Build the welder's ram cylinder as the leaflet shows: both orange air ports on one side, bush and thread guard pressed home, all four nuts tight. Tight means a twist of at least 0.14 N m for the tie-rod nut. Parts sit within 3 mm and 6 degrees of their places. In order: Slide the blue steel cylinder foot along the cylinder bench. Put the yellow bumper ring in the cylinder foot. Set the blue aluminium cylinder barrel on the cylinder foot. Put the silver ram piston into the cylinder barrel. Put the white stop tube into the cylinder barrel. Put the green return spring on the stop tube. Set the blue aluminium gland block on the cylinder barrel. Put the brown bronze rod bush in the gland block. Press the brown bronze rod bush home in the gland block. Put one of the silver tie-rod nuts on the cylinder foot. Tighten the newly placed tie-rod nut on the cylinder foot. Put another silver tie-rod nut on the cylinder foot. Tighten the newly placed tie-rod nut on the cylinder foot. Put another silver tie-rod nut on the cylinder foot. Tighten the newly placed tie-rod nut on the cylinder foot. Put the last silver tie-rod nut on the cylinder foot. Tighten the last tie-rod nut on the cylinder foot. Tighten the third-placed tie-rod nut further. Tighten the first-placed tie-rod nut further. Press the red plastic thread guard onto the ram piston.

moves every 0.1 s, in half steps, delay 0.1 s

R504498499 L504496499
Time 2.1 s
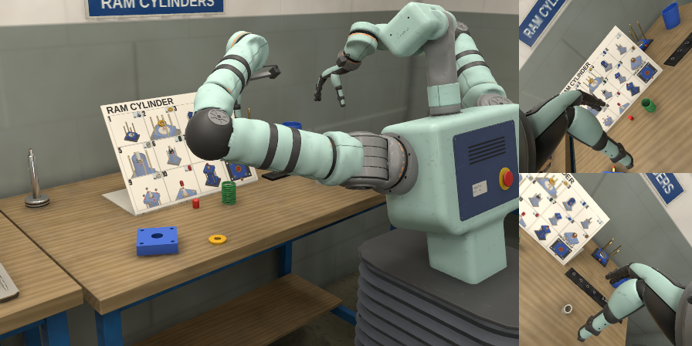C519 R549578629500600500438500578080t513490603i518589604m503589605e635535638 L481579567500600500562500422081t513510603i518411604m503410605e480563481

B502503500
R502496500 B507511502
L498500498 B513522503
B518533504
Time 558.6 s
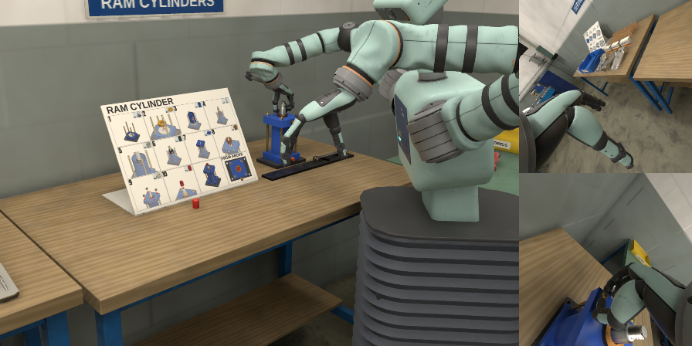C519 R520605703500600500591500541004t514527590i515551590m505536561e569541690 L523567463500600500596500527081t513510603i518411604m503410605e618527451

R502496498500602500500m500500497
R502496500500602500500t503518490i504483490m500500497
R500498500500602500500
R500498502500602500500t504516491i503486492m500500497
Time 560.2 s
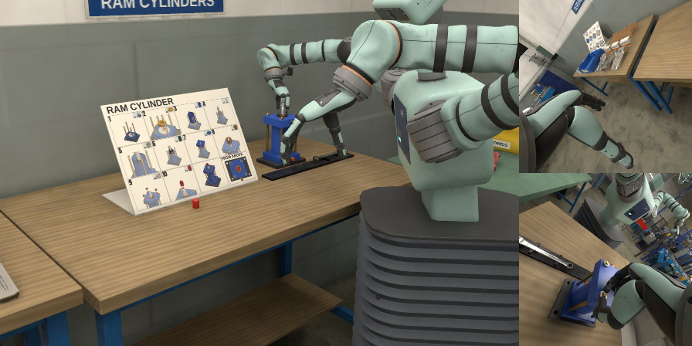C519 R520605703500600500534500406004t514527590i515550591m505538553e574552695 L523567463500600500596500527081t513510603i518411604m503410605e618527451

R504500499500432502500t500498500i500502500e457488481
R502498498502412502500t500497500i500502500
R502496498502400500500t499495500i499504500
R502496498500396498500
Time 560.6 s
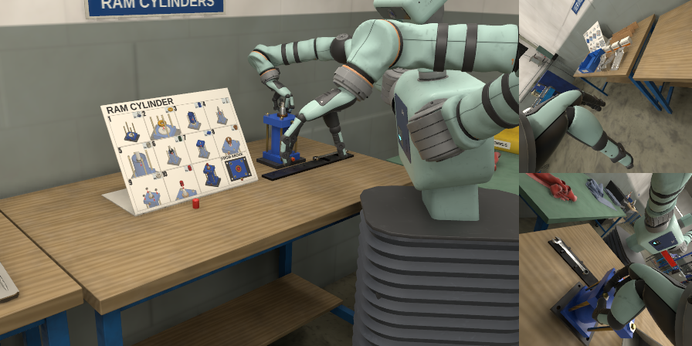C519 R520605703499600500582500443008t514524590i515553591m505538553e566548691 L523567463500600500596500527081t513510603i518411604m503410605e618527451

R504496497500396500500t500498500i499504500m500500501
R504496499502396500500
R504496499502396500500m500500502
R504496499500396500500t500500501m500499504
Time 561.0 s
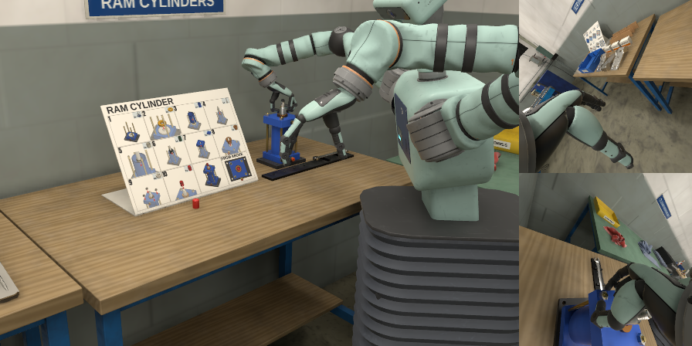C519 R520605703500600500598500519012t514522590i514556591m505538554e567542690 L523567463500600500596500527081t513510603i518411604m503410605e618527451

R502496500500400500500i500500501m500499506
R502496500500408500500m500499506
R502498500500420500500t501500500m500500505
R502498500500454500500
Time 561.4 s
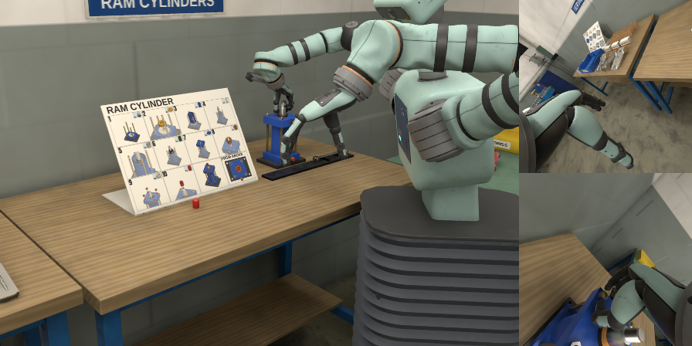C519 R520605703500600500561500579012t514522590i514556592m505536560e576540692 L523567463500600500596500527081t513510603i518411604m503410605e618527451

R502496500500486500500
hold
R502498500
R502498500500506502500t500502500i500498500m500500501
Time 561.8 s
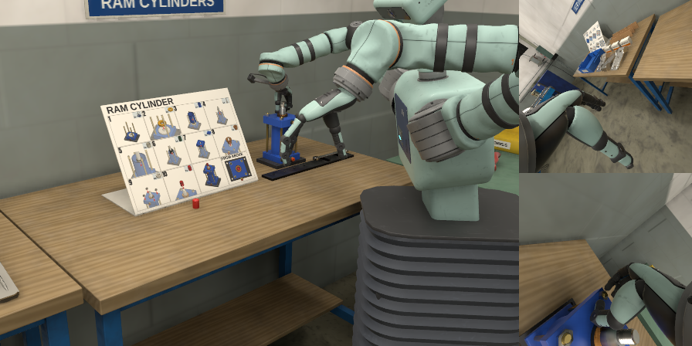C519 R520605703500600500556500583012t515522590i514556592m505537562e578540693 L523567463500600500596500527081t513510603i518411604m503410605e618527451

R504498499500528502500t500503499i501497499m499500500
R504498499500546500500t500506498i501494497m500500498
R500498500500534500500t500509497i501492496m500500497
R500498500500512500500t500499501i500501501m500500501
